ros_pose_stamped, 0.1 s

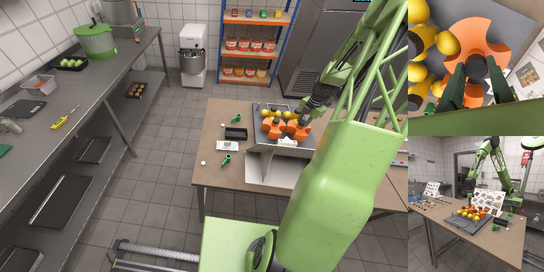R 720 -239 116, 0 0 -100, -83 -56 0, 35. Base. Camera 16 205 772, 64 9 -77, 13 -99 0
pose: {position: {x: 0.7199, y: -0.2385, z: 0.1157}, orientation: {x: 0.882, y: -0.471, z: -0.001, w: 0.001}}
gripper: {position: 0.0347}
base: {forward: 0.0000, left: 0.0000, turn_left: 0.000}

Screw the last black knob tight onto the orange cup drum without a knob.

pose: {position: {x: 0.7209, y: -0.2384, z: 0.1147}, orientation: {x: 0.780, y: -0.626, z: -0.001, w: 0.000}}
gripper: {position: 0.0000}
base: {forward: 0.0001, left: 0.0000, turn_left: 0.000}
